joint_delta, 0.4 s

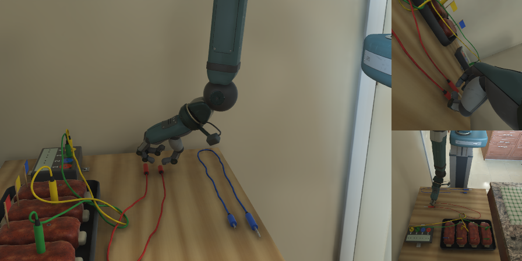R joints 21 64 110 -44 -24, 568 -195 25, 14 -31 -94, 99 -3 16, 6, tips 18 32 107, 18 62 108, 7 44 75. Torso joints 810. Base. Camera 583 795 444, -10 -94 -32, -99 11 0

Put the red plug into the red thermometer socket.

R503534486480498501t500500500i500500501m500500500 B500500500
